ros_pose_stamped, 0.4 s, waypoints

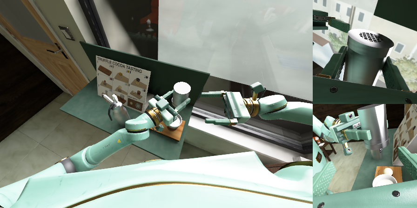R 297 -223 324, 22 96 -17, 98 -22 1, 110. L 350 -132 336, 55 -84 7, 84 54 -5, 59. Base. Head -6 55. Camera 96 -8 661, 57 -6 -82, -10 -99 0
right_pose: {position: {x: 0.2969, y: -0.2234, z: 0.3237}, orientation: {x: -0.595, y: -0.478, z: -0.506, w: 0.401}}
right_gripper: {position: 0.1098}
left_pose: {position: {x: 0.3496, y: -0.1318, z: 0.3355}, orientation: {x: 0.311, y: 0.609, z: -0.362, w: 0.634}}
left_gripper: {position: 0.0587}
base: {forward: 0.0000, left: 0.0000, turn_left: 0.000}
head: {pan: -0.105, tilt: 0.961}

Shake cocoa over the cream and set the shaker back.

right_pose: {position: {x: 0.2968, y: -0.2231, z: 0.3234}, orientation: {x: -0.595, y: -0.478, z: -0.507, w: 0.400}}
left_pose: {position: {x: 0.3494, y: -0.1310, z: 0.3406}, orientation: {x: 0.311, y: 0.602, z: -0.365, w: 0.639}}
left_gripper: {position: 0.0460}
base: {forward: 0.0000, left: -0.0001, turn_left: 0.000}
